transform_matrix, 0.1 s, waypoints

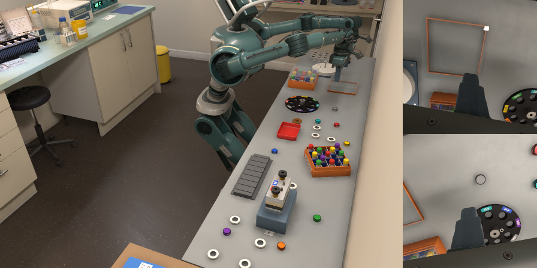R 508 14 148, 1 -2 -100, -16 -99 1, 0. L 542 195 150, -1 0 -100, -17 -99 0, 0. Base. Camera 475 -1683 915, -30 78 -55, 94 33 -5
right matrix: 0.987 -0.159 0.006 0.508 -0.158 -0.987 -0.015 0.014 0.008 0.014 -1.000 0.148; gripper: 0.000
left matrix: 0.986 -0.168 -0.008 0.542 -0.168 -0.986 0.003 0.195 -0.008 -0.002 -1.000 0.150; gripper: 0.000
base: 0.000 0.000 0.000

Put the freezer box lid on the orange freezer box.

right matrix: 0.987 -0.159 0.005 0.508 -0.159 -0.987 -0.014 0.012 0.008 0.013 -1.000 0.148
left matrix: 0.987 -0.163 -0.006 0.542 -0.163 -0.987 0.005 0.193 -0.006 -0.004 -1.000 0.149
base: -0.002 0.048 0.053
